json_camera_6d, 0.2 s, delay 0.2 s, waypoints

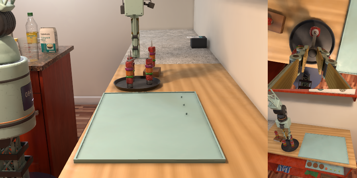R 10 -170 1433, 3 95 30, -4 30 -95, 24. Base. Camera 1308, -3 -95 -30
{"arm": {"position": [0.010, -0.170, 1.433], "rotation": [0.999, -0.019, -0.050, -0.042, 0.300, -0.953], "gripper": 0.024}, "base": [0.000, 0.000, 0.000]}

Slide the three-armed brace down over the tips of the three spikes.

{"arm": {"position": [0.010, -0.170, 1.433], "rotation": [0.999, -0.015, -0.049, -0.042, 0.304, -0.952], "gripper": 0.045}, "base": [-0.001, 0.000, 0.000]}
